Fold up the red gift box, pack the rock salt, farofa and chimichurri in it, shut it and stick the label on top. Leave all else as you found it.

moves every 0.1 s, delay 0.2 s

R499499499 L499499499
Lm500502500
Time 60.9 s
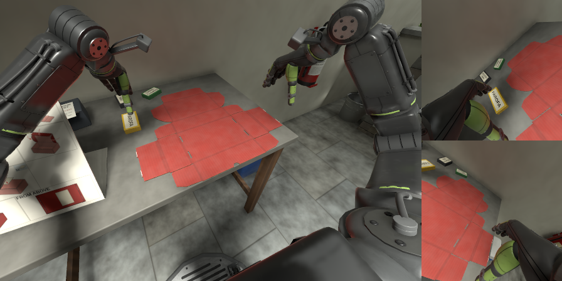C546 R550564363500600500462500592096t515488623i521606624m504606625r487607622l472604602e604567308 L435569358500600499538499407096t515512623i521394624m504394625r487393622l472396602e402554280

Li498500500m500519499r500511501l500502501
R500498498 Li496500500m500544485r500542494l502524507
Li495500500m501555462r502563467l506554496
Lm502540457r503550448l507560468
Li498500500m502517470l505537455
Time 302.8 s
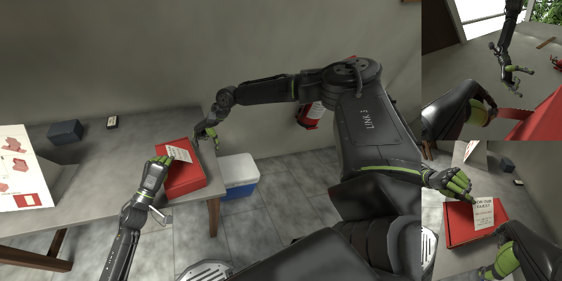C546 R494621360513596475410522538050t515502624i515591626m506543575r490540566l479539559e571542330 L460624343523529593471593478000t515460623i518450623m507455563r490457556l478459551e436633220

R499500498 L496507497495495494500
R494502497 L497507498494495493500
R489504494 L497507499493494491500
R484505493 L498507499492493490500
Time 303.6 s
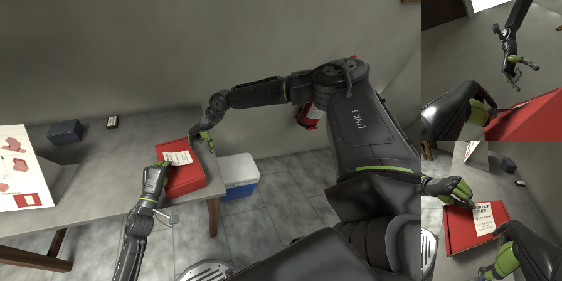C546 R487625357514596475410523538050t515502624i515591626m506543575r490540566l479539559e564543332 L457632342515544589499590456000t515460623i518450623m507455563r490457556l478459551e444634214

L499502500491494490500
R499499499 L499501499495496494500
hold
hold
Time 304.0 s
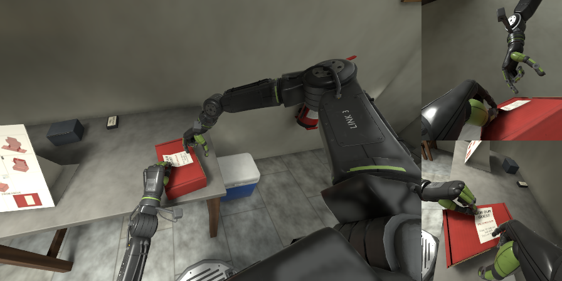C546 R484626356514596475410523538050t515502624i515591626m506543575r490540566l479539559e562544332 L456634342516553584517582445000t515460623i518450623m507455563r490457556l478459551e445634214

L499499499500500500500
hold
R500500498
R499507498
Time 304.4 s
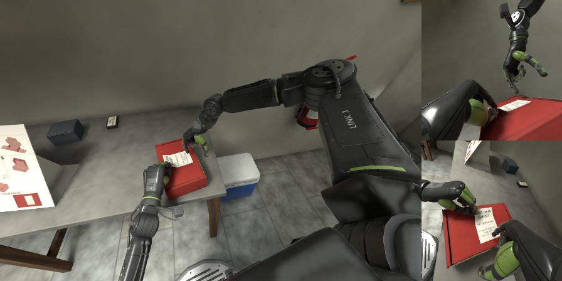C546 R484627356514596475410523538050t515502624i515591626m506543575r490540566l479539559e562544332 L456634342516553583518582445000t515460623i518450623m507455563r490457556l478459551e445634214

R499514498e493505502
R499515497
R498512497
R494508496
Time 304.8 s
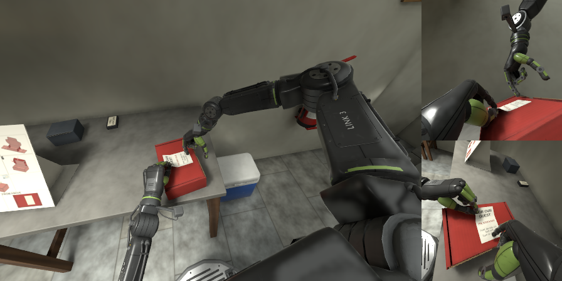C546 R484630355514596475410523538050t515502624i515591626m506543575r490540566l479539559e561545332 L456634342516553583518581445000t515460623i518450623m507455563r490457556l478459551e445634214

R491505495
R485504491
R481504489i501505499
R482505489i501507499
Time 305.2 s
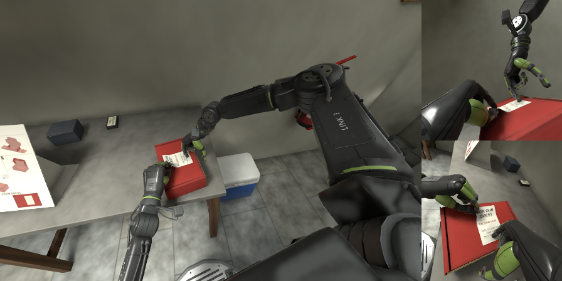C546 R480633355513596476410521539047t515502624i514586626m506543575r490540566l479539559e557546333 L456634343515553583517582445000t516460623i518450623m507455563r490457556l478459551e445634215

R486506490i501509499
R492507492i502511499
R496509494i502513499 L500498499t503493498i500508497
Ri502514499 L499497500t501498499i500503499
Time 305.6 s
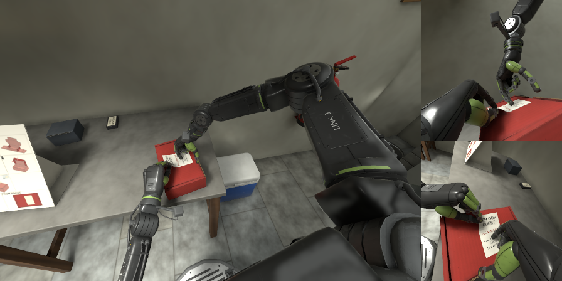C546 R474633353512596476410521539046t515502624i514583625m506543575r490540566l479539559e553546334 L456634343516553583518581445000t516460623i518450623m507455563r490457556l478459551e445634215

R500509495i502516500 L498496500t500501500i500499500
Ri502516500 L498495501t501503500i501497500
Ri502517499 L498495501t500499500i500499500
Ri502516498 L498495501t500501500i500498500
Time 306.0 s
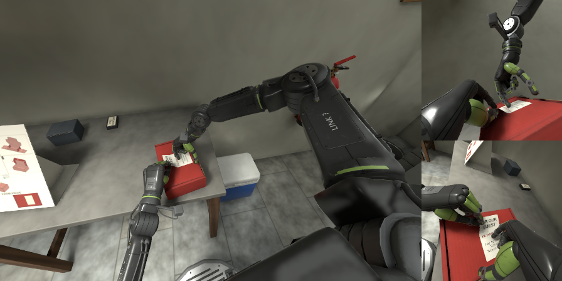C546 R473633353511597477410520539047t515502624i515585625m506543575r490540566l479539559e552546334 L456633343516553583517582445000t515462624i518449624m507455563r490457556l478459551e444634215

Ri502515498 L498496501t500505499i500494500m500500501r500501501l500500501
L498497501t500508499i499490501m500501505r500502504
L498498500t500508500i498490502m500502507r500501503l501502505
Lt499506500i497493501m500501507r500502506l500501503
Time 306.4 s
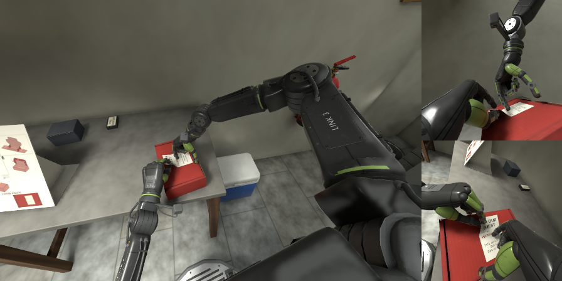C546 R473633353510597477410519539050t515502624i515592625m506543575r490540566l479539559e552546334 L455631344516553583517582445000t516466624i518446623m507455563r490457556l478459551e443634217

L498499499t499504500i498496501m499500506r500501504l501503504
L498497494l501502503
Ri501510499 L497495488r500500502l501501503
L496494484t500498500m500500501r500500502
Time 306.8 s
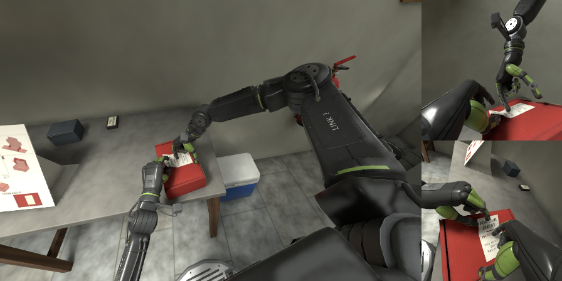C546 R473633353510597477410519539051t515502624i515593625m506543575r490540566l479539559e552546334 L455631344516553583517582445016t515476624i515435625m506457572r490460562l479461556e442634216

Ri499505499 L497494483t501497500r500500502
Ri498503499 L499496486498500502500t501497500r500500502l500499501
Ri498501499 L501497489496500504500e481498493
Ri498499499 L505498491493500508500e473496499
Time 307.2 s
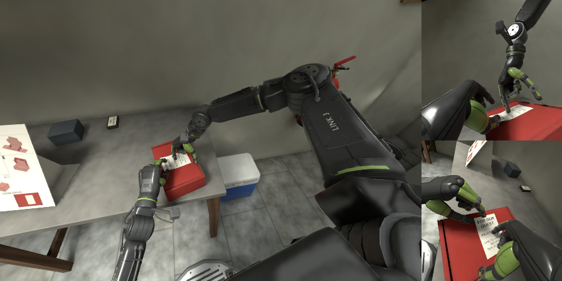C546 R472633352510597477410518538053t515502624i518598625m506543575r490540566l479539559e552547335 L454629338515553583517582445014t514475624i515434626m506457574r490460565l479462558e439634211

Ri497498500 L508499493490500511500i500499500e471495506
Ri497496500 L509500493488500513500e474495511
Ri496495501 L510501493488501513500
Ri496495501 L509503494490501511500
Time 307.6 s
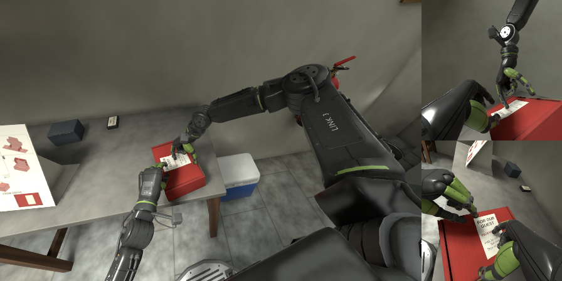C546 R472633352510597477409518538053t515502624i518597625m506543575r490540566l479539559e552547335 L457629334507564576507576436013t515473624i515434626m506457574r490460566l479461559e429632212

Ri495494501 L506506496493500508500
Ri495493501 L503510498496500505500
Ri495492500 L502512500
L501508500
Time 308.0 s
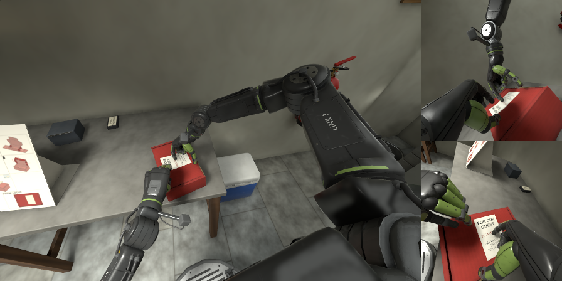C546 R472633352510597477409518538052t515502624i516595625m506543575r490540566l479539559e552547335 L460631331497574567496567426013t515473624i515433626m506457574r490460566l479461559e425632215

Ri498493500
Ri499493501 L500502501t500503501
Lt500504502
R506509498498500496500 L500502501t501505502
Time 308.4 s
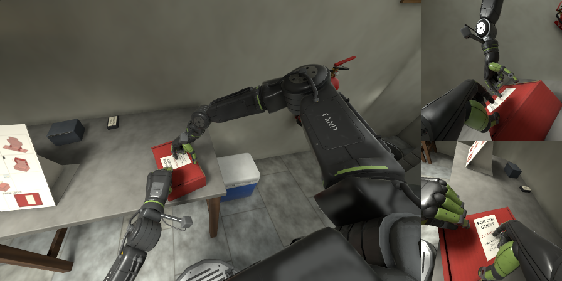C546 R472633352510597477409518538050t515502624i513592625m506543575r490540566l479539559e552547335 L460633331497574567495567426010t515470623i515433626m506457574r490460566l479461559e426632215

R507508499498498496500i500493501 L500503501
R506507500498496496500 L500505501t501507501
R502506498498496496500i501492501
R497505495498496496500 L500506502t501509501
R490505490
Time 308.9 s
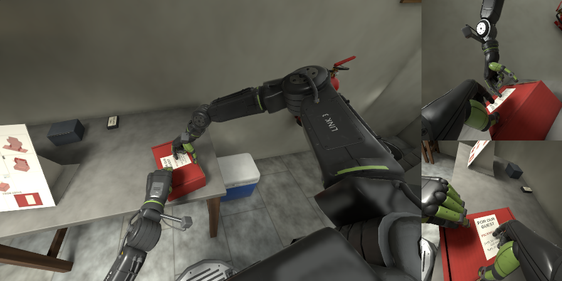C546 R472633353511597477408519535050t515502624i513591625m506543575r490540566l479539559e552549335 L460634330497574567495567426009t515469624i515433626m506457574r490460566l479461559e426632214

R483504487i502496501e479497500 Lt501511502
R480504485i502501501 Lt501512503
R479504487i502506500 Lt501513503
R482504494i502510500 Lt501514503
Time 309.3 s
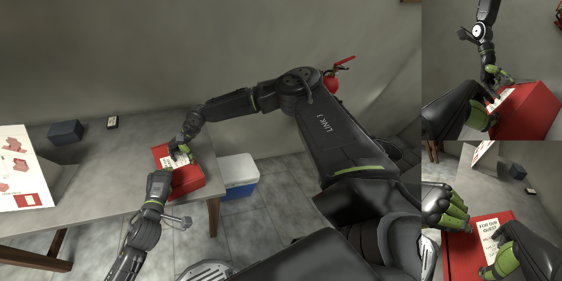C546 R468633350513596477408521532045t515502624i513581626m506543575r490540566l479539559e547548334 L460634331497574567495567426008t515468623i515433626m506457574r490460566l479461559e426632214

R486504503i502513500 L499505500t501515502
R494504511i501516499 Lt500516502
R502504514i500518499 Lt500517502
R511505514i499519498 Lt500518502
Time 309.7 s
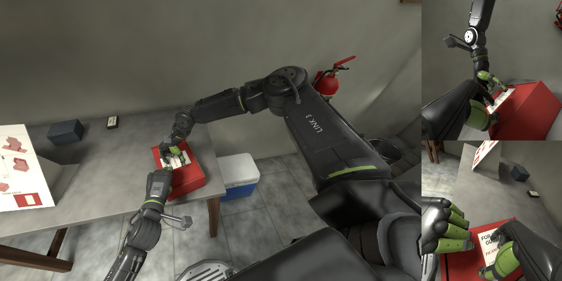C546 R460633349514596477408521532043t515503624i516578626m506543575r490540566l479539559e541549335 L460633331497574567495567426008t515468624i515433626m506457574r490460566l479461559e426632215

R520506513i498517498 Lt500519502
R525506512i498513498e514501501 Lt499519502
R526507511i498506499 Lt499520502
R525506511i498499500 Lt499520502
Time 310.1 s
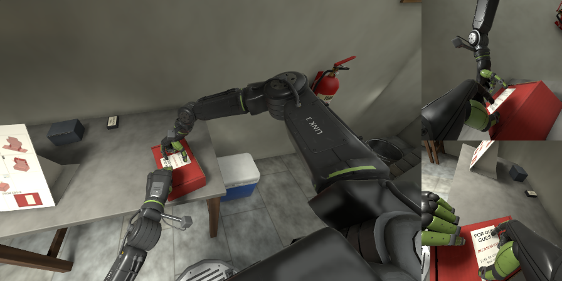C546 R464632355513596477407520531053t515502624i518598625m506543575r490540566l479539559e545551335 L460633331497574568495568426009t516469624i515433626m506457574r490460566l479461559e426632215

R525506511i497493501 Lt499521502
R526506510i497489502
R526505508i497487502 Lt498522502
R522505498i496485502
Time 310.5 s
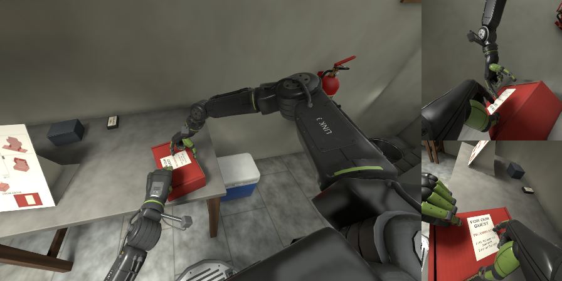C546 R474633359513596477407520531056t515502624i518604623m506543575r490540566l479539559e553552335 L460633331497574568495568426010t516470624i515433626m506457574r490460566l479461559e426632214

R519505488i496482503 Lt497523502
R516505480i497482503e510488498 Lt496523502
R514505476i500483502e508487498 Lt495523502
R506505475i503482502e502491499 Lt494522501
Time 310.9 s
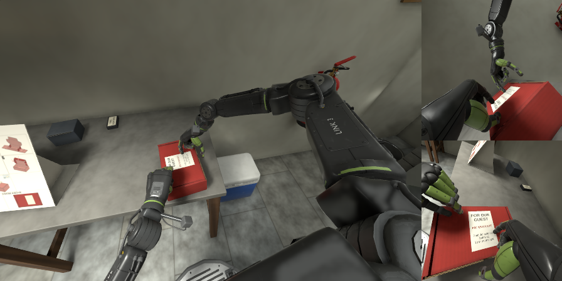C546 R481633358512597477407519532053t515503624i512598624m506543575r490540566l479539559e559550334 L460633331498573568495568426012t518472624i515433626m506457574r490460566l479461559e426632214

R499505479e497495500
R489504483i502494501 Lt493523501
R482503485i502500501 Lt493523501
R478503486i502505501 Lt493523501
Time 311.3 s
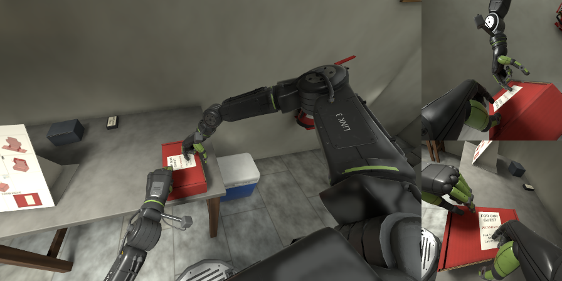C546 R482633351513596477408520532045t515502624i513582625m506543575r490540566l479539559e560547333 L460633331498574568495568426012t517472624i515433626m506457574r490460566l479461559e426632215

R477503486i502509500
R477503486i501513500 Lt493523501
R477503487i501516500e476498501
R477503487i501518500 Lt493523500
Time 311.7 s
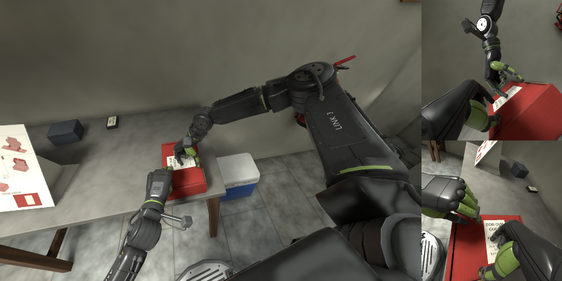C546 R473633345514596477408521532042t515503624i515576626m506543575r490540566l479539559e551545334 L460632331498574568495568426013t516472624i515433626m506457574r490460566l479461559e426632215

R478503488i501519499 Lt493523500
R486504491i501519498
Ri501519498
Ri501517498
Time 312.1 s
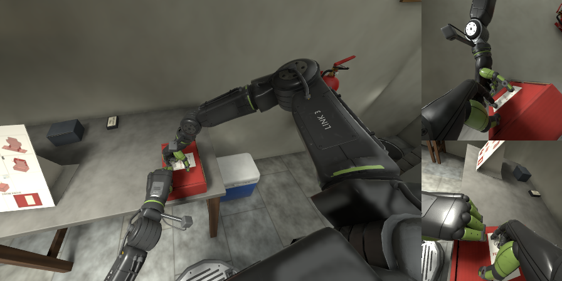C546 R465633342514596477408521532045t515503624i515583626m506543575r490540566l479539559e544544334 L460633331498574568495568426013t516473624i515433626m506457574r490460566l479461559e426632215

Ri501515498 Lt493522501
R499506498499501498500
R503505497499507498500i501514497e501498500 Lt493522501
R508504496499513498500e506493499
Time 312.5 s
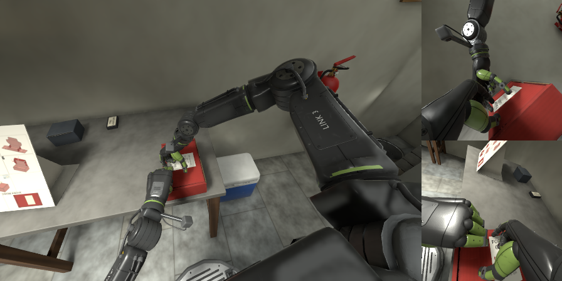C546 R463632341514596477408521532049t515502624i516590626m506543575r490540566l479539559e543544334 L460633331498573568495568427013t515473624i515433626m506457574r490460566l479461559e426632215

R511504496499517498500e508493499
R513503498499517498500i498506499e511496499 Lt492521501
R517503501499512498500i498500500e517502500
R522503504500507498500i496493501e525508500
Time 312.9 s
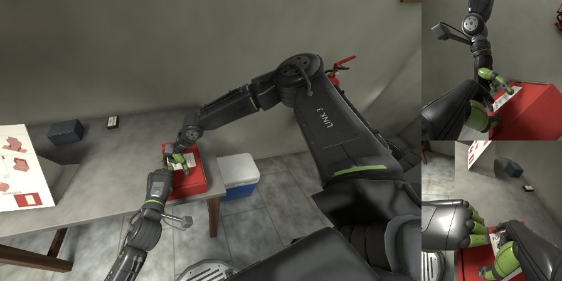C546 R467633339509596474416521549056t515502624i518604623m506543575r490540566l479539559e547541334 L461633331498573568496568427013t516472624i515433626m506457574r490460566l479461559e426632215

R526502508i493486503e528513500
R529502508i492482503e531511498
R530503508i492479504e526508497
R529504507i494477503
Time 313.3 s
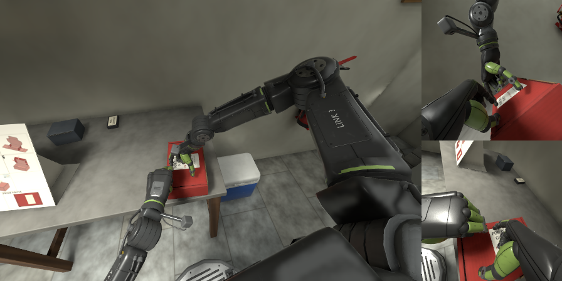C546 R474633340507596474419521555059t515502624i521609622m506543575r490540566l479539559e556544334 L461633331498574568496568426012t515472624i515433626m506457574r490460566l479461559e427632215

R529504507i495478502e524506495
R527505508i496480501e522511495 Lt493522501
R517505514i496483500e513509497
R505505521
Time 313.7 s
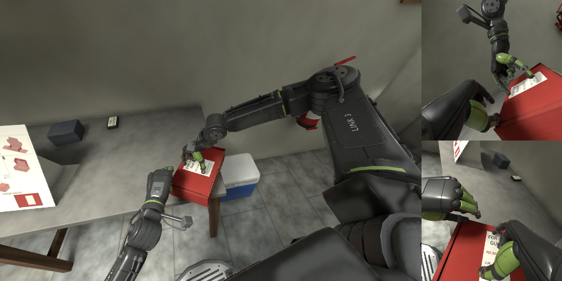C546 R485633343506596474419520556050t515502624i516591625m506543575r490540566l479539559e570548331 L461633331498573568495568427011t514471624i515433626m506457574r490460566l479461559e426632215

R501504528i495496500 Lt495523500
R500503530i494503500
R492503520i495510501 Lt496524501
R485503508i496514500 Lt497523501
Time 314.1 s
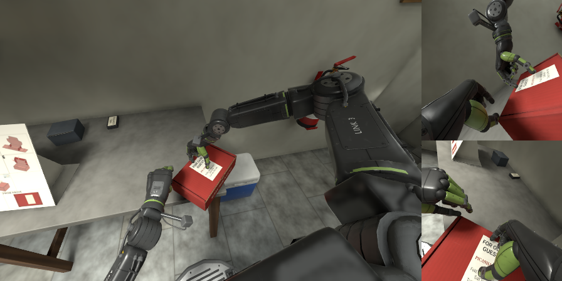C546 R486633352507596473420521556041t515502624i514574625m506543575r490540566l479539559e568551332 L461633331498573568495568427011t513471623i515433626m506457574r490460566l479461559e426632215

R480502500i496519500 Lt499523502
R476502495i498516499
R474498494i502505500e476498504 Lt500523502
R476498493i503500500e477496503
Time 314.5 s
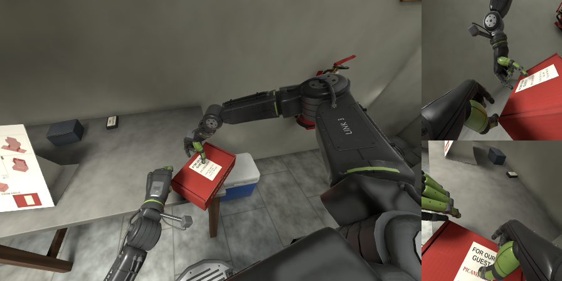C546 R481634354507596473420522556047t515503624i512586626m506543575r490540566l479539559e562552333 L460632331497573568495568426012t512472623i515433626m506457574r490460566l479461559e426632214

R476497494 Lt499523502
R478497494
R486498496 Lt500522502
R495499498
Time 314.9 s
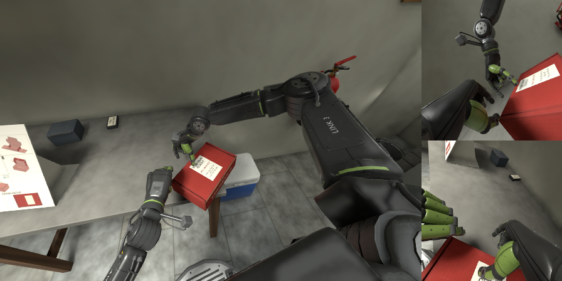C546 R469633352508596473420522556049t515502624i515590625m506543575r490540566l479539559e551551334 L460633331497574568495568426012t514472623i515433626m506457574r490460566l479461559e426632214

hold
hold
hold
R502487498500502500500 L499506499
